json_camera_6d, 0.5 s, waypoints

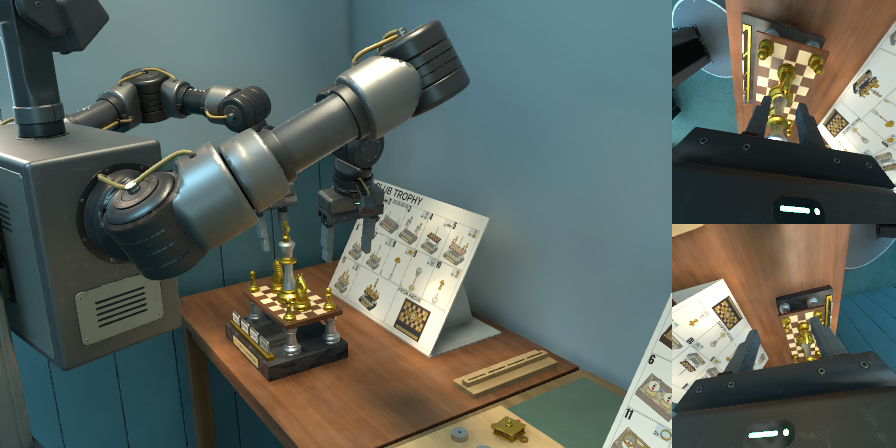R 20 47 1247, -6 88 47, -87 19 -46, 70. L -126 41 1440, 15 98 11, 86 -19 47, 35. Base. Camera 674, -4 -95 -30
{"right": {"position": [0.020, 0.047, 1.247], "rotation": [0.493, 0.437, -0.752, -0.868, 0.187, -0.460], "gripper": 0.070}, "left": {"position": [-0.126, 0.041, 1.440], "rotation": [-0.482, -0.025, 0.876, 0.863, -0.187, 0.469], "gripper": 0.035}, "base": [0.000, 0.000, 0.000]}

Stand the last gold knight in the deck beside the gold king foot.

{"right": {"position": [0.019, 0.047, 1.247], "rotation": [0.493, 0.437, -0.753, -0.868, 0.187, -0.460], "gripper": 0.070}, "left": {"position": [-0.151, 0.014, 1.455], "rotation": [-0.481, -0.025, 0.877, 0.864, -0.187, 0.468], "gripper": 0.047}, "base": [0.000, 0.000, -0.001]}
